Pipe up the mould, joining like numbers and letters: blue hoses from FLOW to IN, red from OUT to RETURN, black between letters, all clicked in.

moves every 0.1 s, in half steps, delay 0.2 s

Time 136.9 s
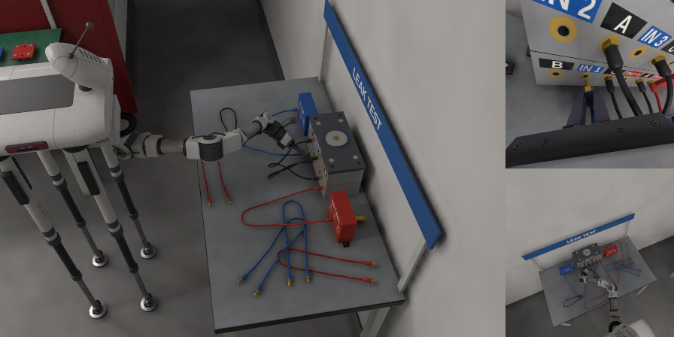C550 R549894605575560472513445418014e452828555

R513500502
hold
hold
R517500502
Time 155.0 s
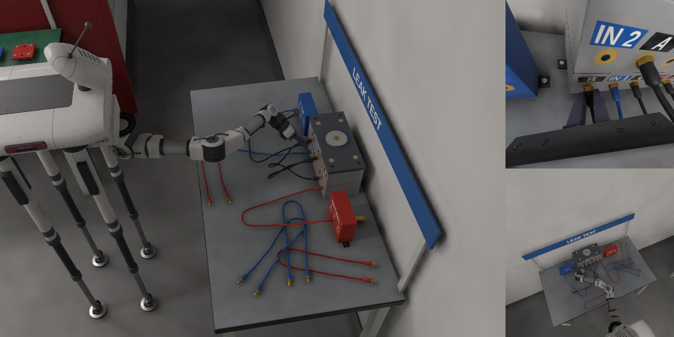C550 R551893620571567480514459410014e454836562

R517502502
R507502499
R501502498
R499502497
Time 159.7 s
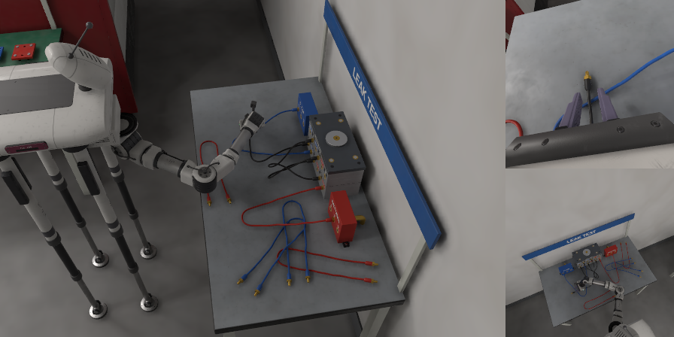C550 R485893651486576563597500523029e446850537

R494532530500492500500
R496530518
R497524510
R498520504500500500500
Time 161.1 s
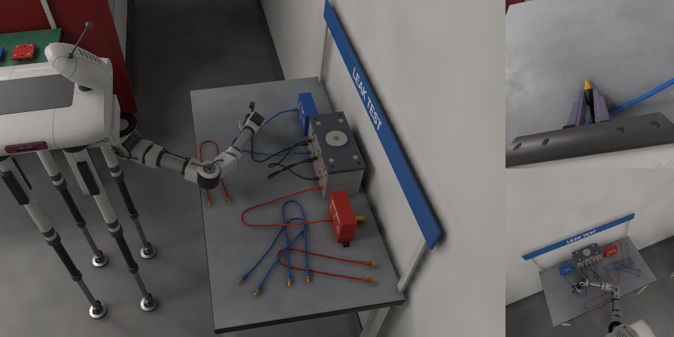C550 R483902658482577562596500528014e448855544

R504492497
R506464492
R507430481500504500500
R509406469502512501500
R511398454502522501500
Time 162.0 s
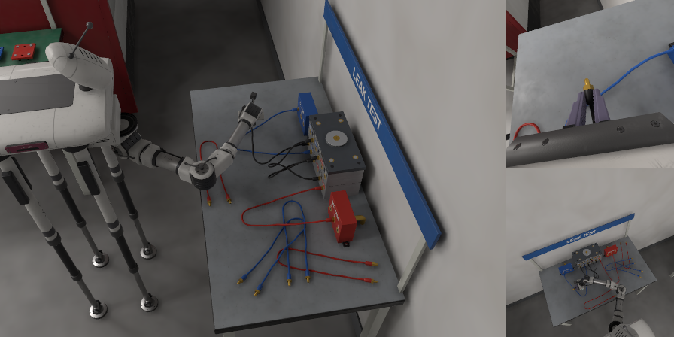C550 R487872644498576565600500503014e442837528

R530420406502550501500
R538438394500550500500
R545458384501550498500
R550474380503548499500
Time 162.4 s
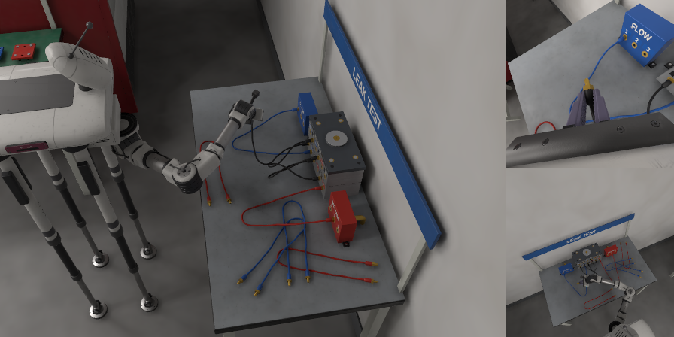C550 R494854623522575562594500466014e430824514

R551484376503548499500
R552490374500548500500
R552490374500548500500
R556496376501548498500
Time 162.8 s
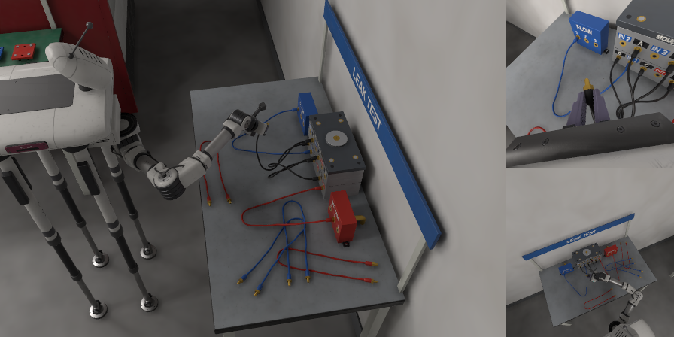C550 R505850597543574551576501435014e416818503

R559506378499548497500
R567520384499550497500
R573536391500550500500
R577546406500544500500
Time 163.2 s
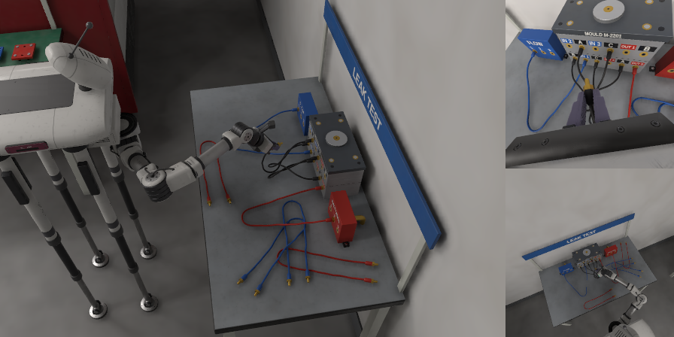C550 R519851570560573533548500412014e409814500

R580554426499538497500
R577556451499530497500
R572554475498518499500
R566550492498510499500
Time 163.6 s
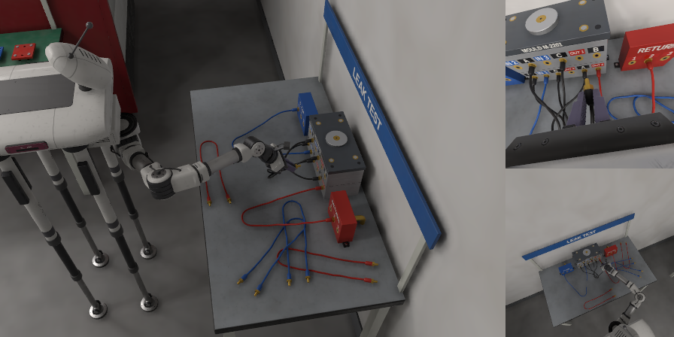C550 R536862554567573515521501402014e416816503

R558546504
R551538509500502500500
R542532509
R530522508
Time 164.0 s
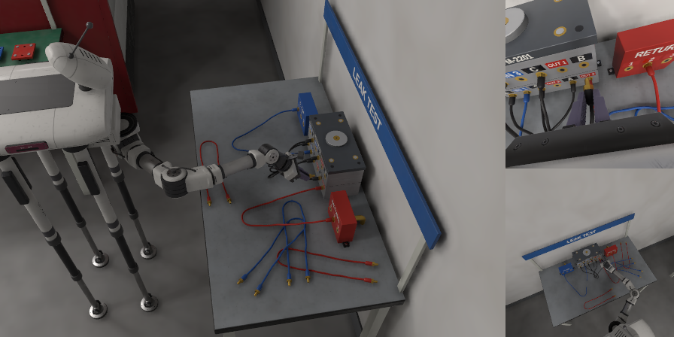C550 R549872553568573511515500401014e426823510

R513510504
R502502501
hold
hold
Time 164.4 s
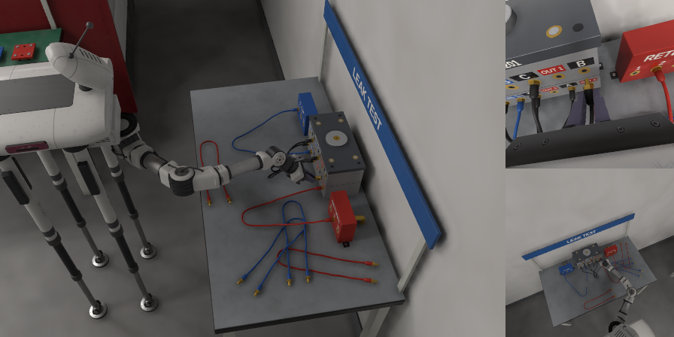C550 R552875554568573511515500401014e429825513

R512500503
R523498507
R523500507
R518500504
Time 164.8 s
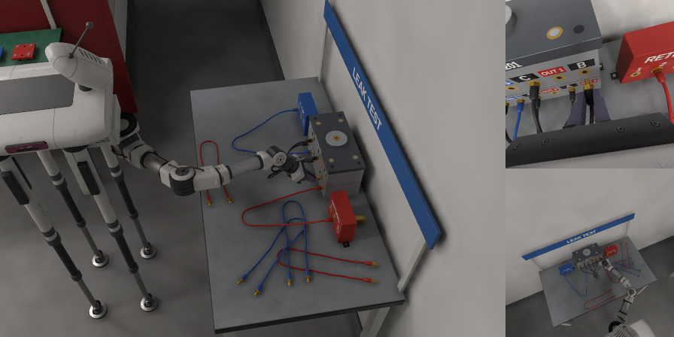C550 R555875555568573511515500401014e431826515

R514500503
R513498502
R508500502
hold
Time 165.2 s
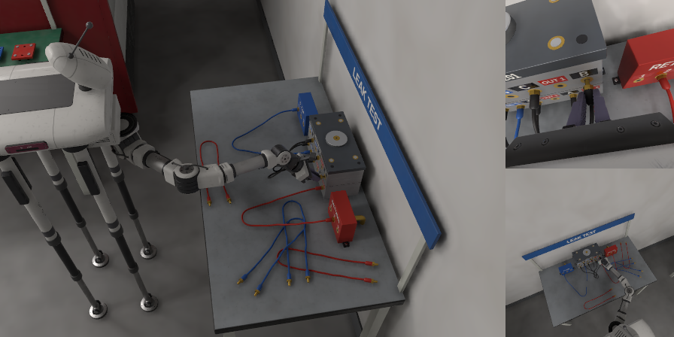C550 R558875555568573511515500401014e434827517

hold
R516502503
R529502505
R530502506
R532502507
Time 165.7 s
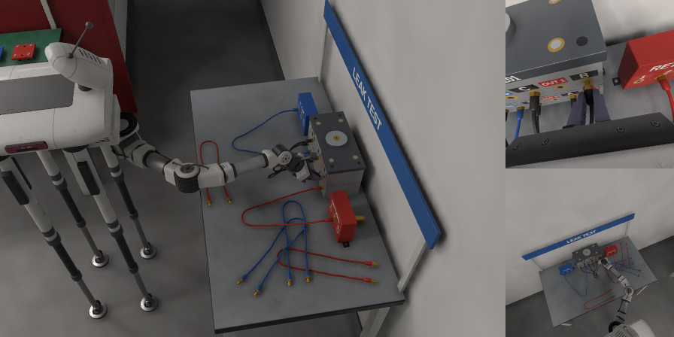C550 R559875555567573511515500401014e435828519

hold
hold
R513502502
R502502501
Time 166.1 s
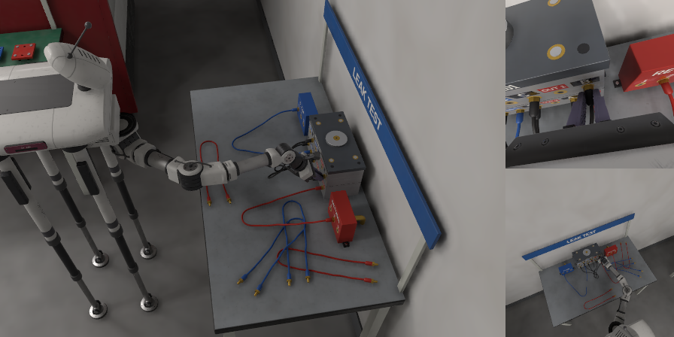C550 R561875556566575510515500401014e437828521

R497502501
R494500499
hold
hold
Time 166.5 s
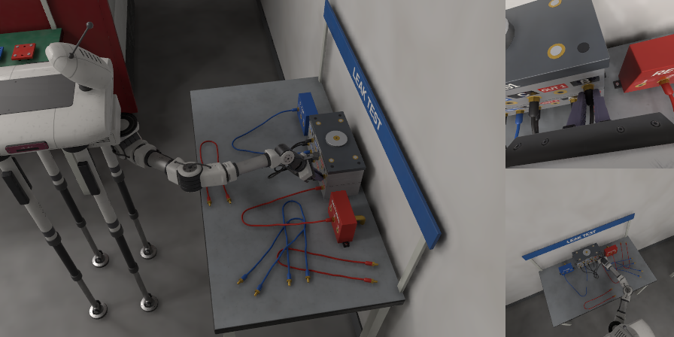C550 R561875556568573510515500401014e435828519

R500498500
hold
R498498499
hold
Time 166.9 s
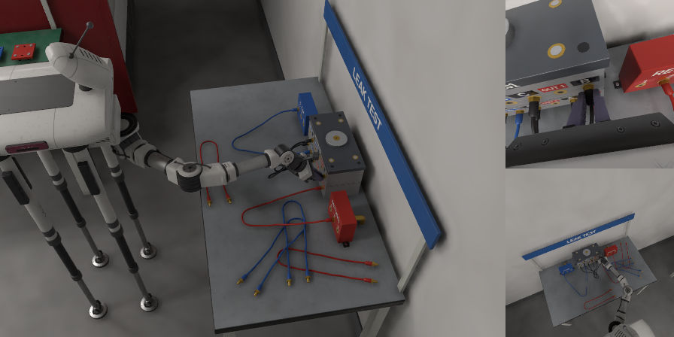C550 R561875556568573511515500401014e435828519

R500500500
hold
hold
hold
R500500500500500500515
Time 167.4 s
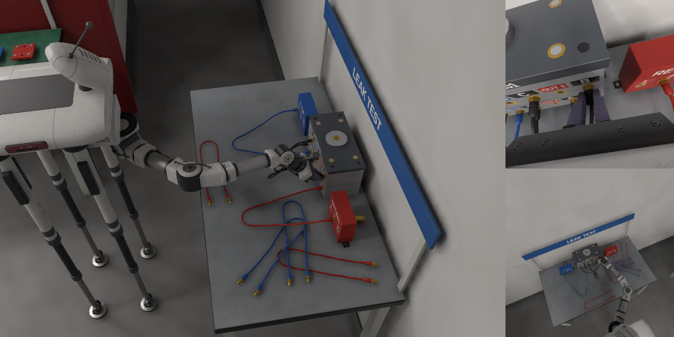C550 R561875556568573511515500401014e435828519

hold
hold
hold
hold
R489486499
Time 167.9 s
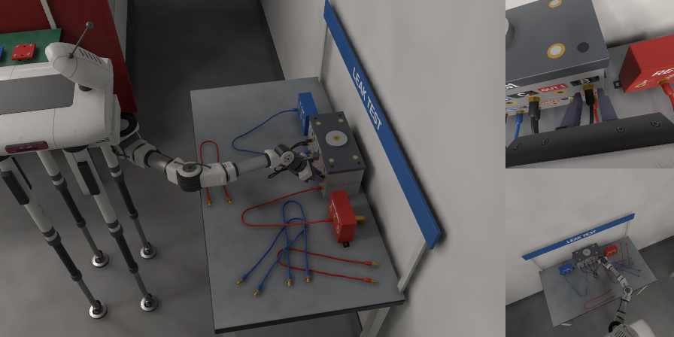C550 R561875556568573511515500401029e435828519

R475466497
R453446493
R427438489
R405448485
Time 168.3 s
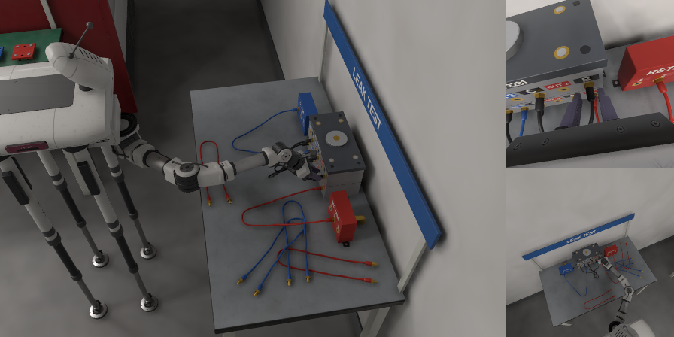C550 R555868555568573511515500401029e431823515

R388472483
R378494481
R375506482
R379512484
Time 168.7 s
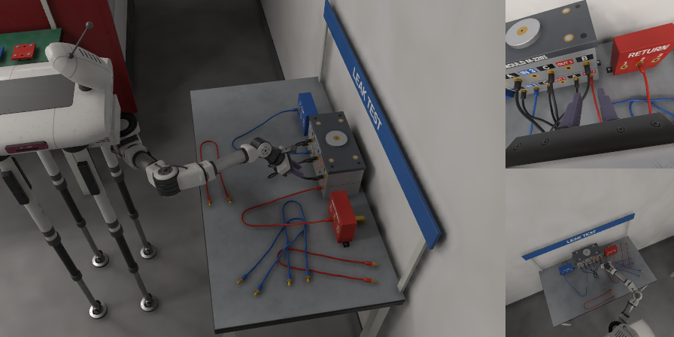C550 R532861551568572510515500401029e413814502

R385512484
R407510486
R434510490
R462506495
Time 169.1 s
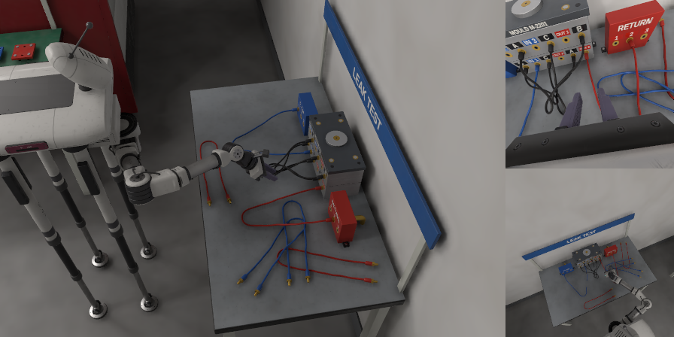C550 R508863548568572511515500401029e392811493

hold
hold
R500502500
B501497500
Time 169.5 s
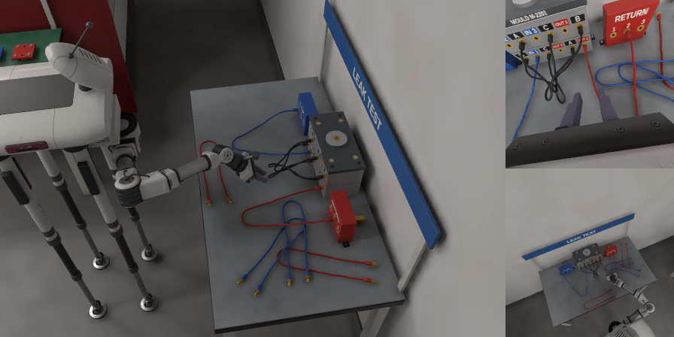C550 R504864547568573511515501401029e388811491

B503491500
B506482500
B509474500
B512468500
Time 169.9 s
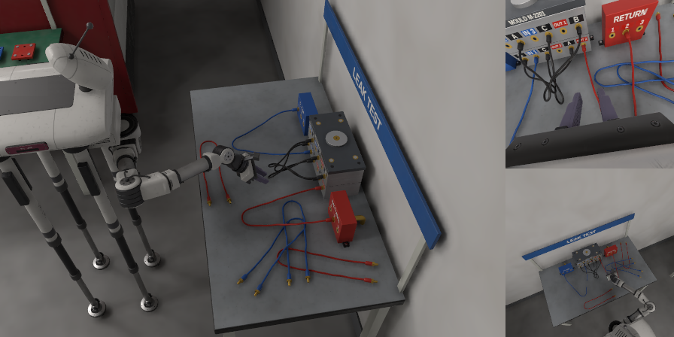C550 R505864544568573511515500401029e390811488

B513465500
B513464500
B512466500
B510471500
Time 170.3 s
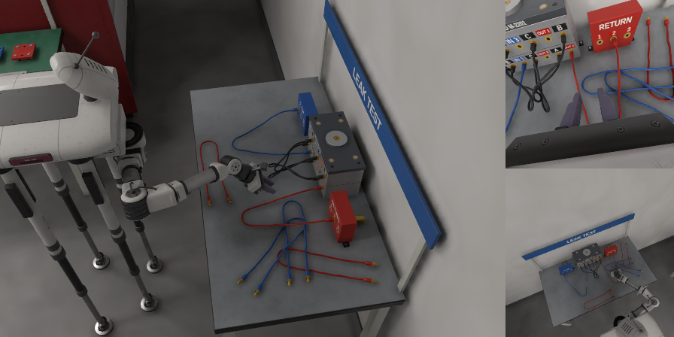C550 R513864530568573511515501401029e398811474

B508478501
B505487501
hold
hold
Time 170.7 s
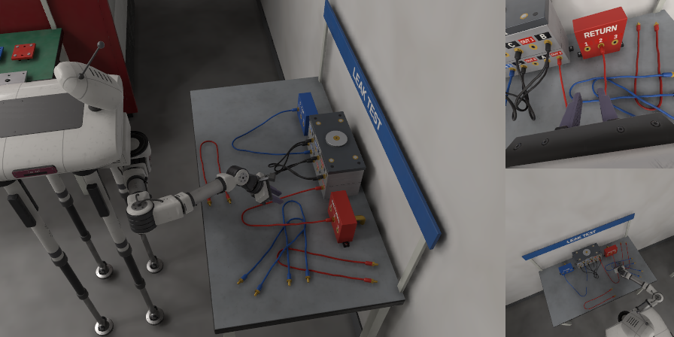C550 R518864520568573511515501401029e403811465

hold
hold
hold
hold
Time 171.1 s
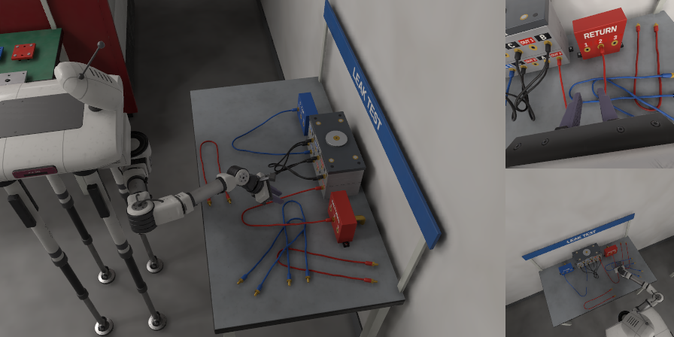C550 R518864521568573511515501401029e403811465

R501500498500502500500
R506504487500512500500
R514508476500522500500
R521510466500534500500
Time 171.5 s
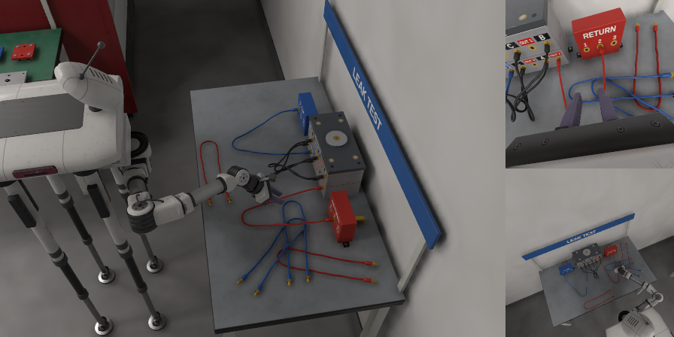C550 R519864520568573508512500401029e403811465

R524512454499544502500e534510508
R525516448501550503500e543526508
R525518448502550501500e544522510
R525516448500550500500
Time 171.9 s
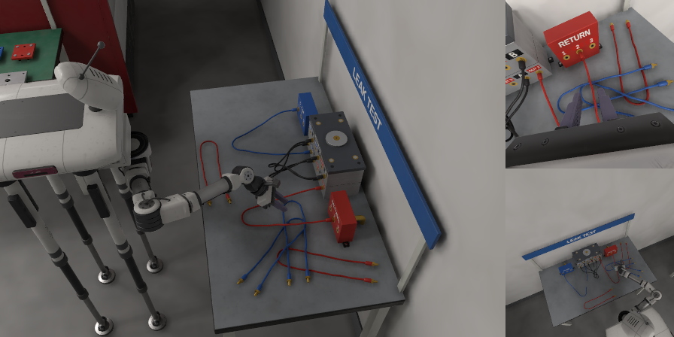C550 R524867510566574488481501402029e410813467

R524514450499550502500
R524516450499552502500
R523516449502552501500
R522516451502550501500
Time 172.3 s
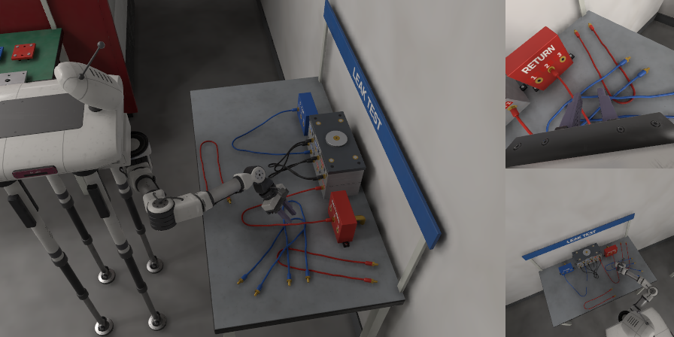C550 R529870499556574464446500416029e421815471

R522516451501550503500
R521516452499550502500
R521516452500550500500
R521516452502550501500
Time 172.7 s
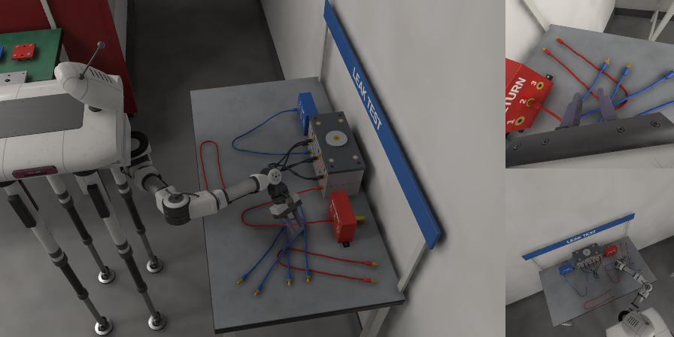C550 R534874488538575446418500442029e432817478

R521518452502550501500
R520520454502550501500e555518551
R517524455502548501500e556524554
R515538456500542500500e547534550
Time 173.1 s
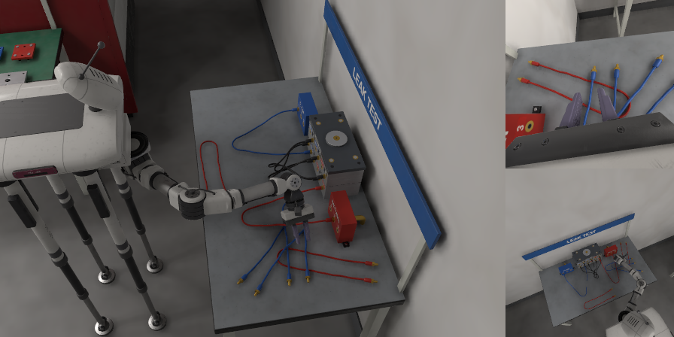C550 R539878478515576437403500477029e444822488

R510556461500532500500e538544541
R506556470500518500500
R501542480500508500500
R499522488
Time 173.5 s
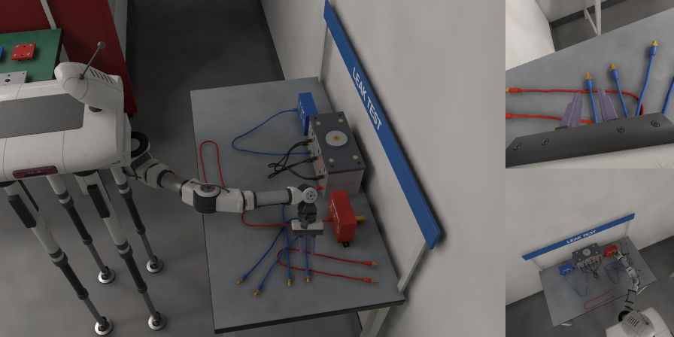C550 R541888470499577436400499501029e453831496

hold
hold
hold
hold
hold
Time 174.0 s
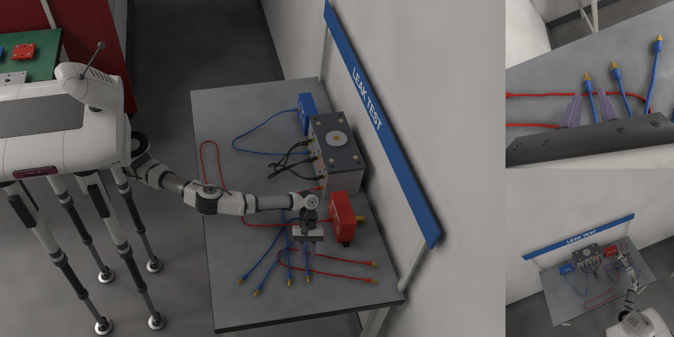C550 R541891468498577436400500502029e453832497

hold
R499500502
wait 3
R503510486498498499500
R503520470
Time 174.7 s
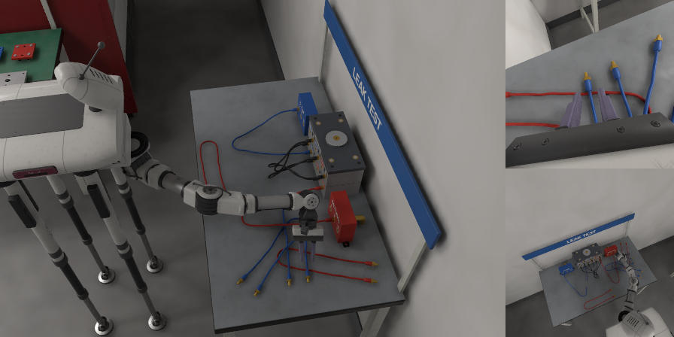C550 R541891468498577436400500502029e453832496

R501530461500498500500
R501534461500496500500
R501532471
R502528483
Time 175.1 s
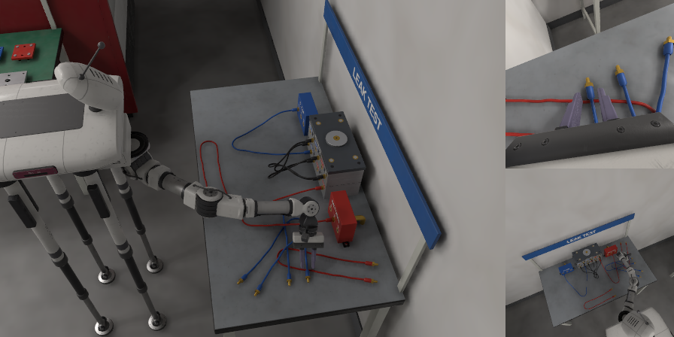C550 R542897461500576435400500500029e453836496

R502524492501498498500
R500520496
R499510497500500500500
hold
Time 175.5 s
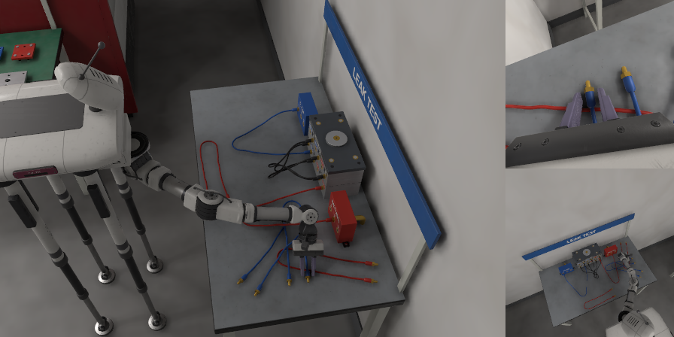C550 R542902459501576436400501499029e453839495

hold
R500504500500500500471
hold
hold
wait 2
